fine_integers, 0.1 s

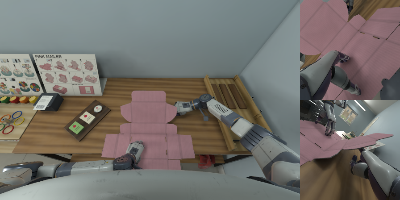R 502 -154 813, -2 44 -90, -6 90 44, 0, tips 26 83 87, 28 145 94, 6 40 64, -10 38 58, -21 38 54. L 262 58 800, -4 0 -100, -95 32 4, 96, tips 15 11 123, 21 -102 125, 4 -103 126, -12 -105 122, -28 -103 103. Base. Head 0 54. Camera 122 0 1526, 58 0 -81, 0 -100 0
50221,-15390,81272,934,-30544,-7029,0,2649,8333,8729,2763,14505,9398,554,4041,6390,-1000,3756,5838,-2117,3783,5442,26185,5820,79998,18181,-25206,-363,9600,1478,1071,12342,2125,-10220,12541,395,-10273,12572,-1226,-10471,12194,-2826,-10306,10302,0,0,0,-14,9506

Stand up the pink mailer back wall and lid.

49441,-13589,83131,2767,-30349,-6019,0,2730,8317,8736,2563,14305,9698,556,4019,6464,-1032,3796,5874,-2052,3763,5456,26054,5955,79239,18040,-25054,-734,9600,1460,1065,12343,2137,-10409,12521,487,-10884,12569,-1221,-10480,12193,-2811,-10255,10307,0,0,-2,-41,9499
